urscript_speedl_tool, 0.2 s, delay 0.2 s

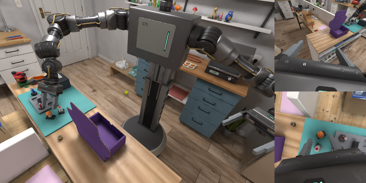R -421 540 494, -14 88 -45, -96 0 28, 56. L 378 355 247, -88 42 -24, -19 17 97, 110. Base. Camera 1510, 6 63 77, 100 -9 0

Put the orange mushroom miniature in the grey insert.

speedl(in_tool([-0.005, -0.002, 0.049, 0.00, 0.00, 0.00]), a=5) # right
rq_move(133) # right
speedl(in_tool([0.000, 0.000, 0.000, 0.00, 0.00, 0.00]), a=5) # left
rq_move(0) # left
set_base([0.000, 0.000, 0.00])
